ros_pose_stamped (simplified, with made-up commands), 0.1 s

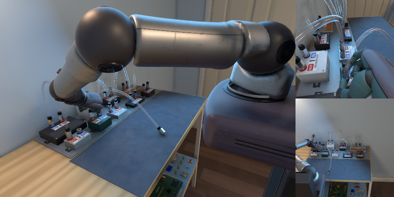R 662 15 97, 54 -23 -81, -40 -92 -1, 10, tips 18 29 106, 18 65 107, 7 44 74, -10 40 66, -21 39 59. Base. Camera 82 497 451, 46 -79 -40, -87 -49 -3
pose: {position: {x: 0.6622, y: 0.0154, z: 0.0968}, orientation: {x: 0.931, y: -0.195, z: 0.303, w: 0.059}}
gripper: {position: 0.0101}
thumb: {thumb_x: 0.0177, thumb_y: 0.0292, thumb_z: 0.1061}
index: {index_x: 0.0177, index_y: 0.0647, index_z: 0.1075}
middle: {middle_x: 0.0067, middle_y: 0.0437, middle_z: 0.0736}
ring: {ring_x: -0.0097, ring_y: 0.0402, ring_z: 0.0660}
little: {little_x: -0.0214, little_y: 0.0390, little_z: 0.0593}
base: {forward: 0.0000, left: 0.0000, turn_left: 0.000}

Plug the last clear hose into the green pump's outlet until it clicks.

pose: {position: {x: 0.6611, y: 0.0159, z: 0.0979}, orientation: {x: 0.931, y: -0.194, z: 0.303, w: 0.059}}
gripper: {position: 0.0059}
thumb: {thumb_x: 0.0177, thumb_y: 0.0320, thumb_z: 0.1060}
index: {index_x: 0.0181, index_y: 0.0603, index_z: 0.1074}
middle: {middle_x: 0.0067, middle_y: 0.0438, middle_z: 0.0738}
ring: {ring_x: -0.0097, ring_y: 0.0402, ring_z: 0.0661}
little: {little_x: -0.0208, little_y: 0.0389, little_z: 0.0587}
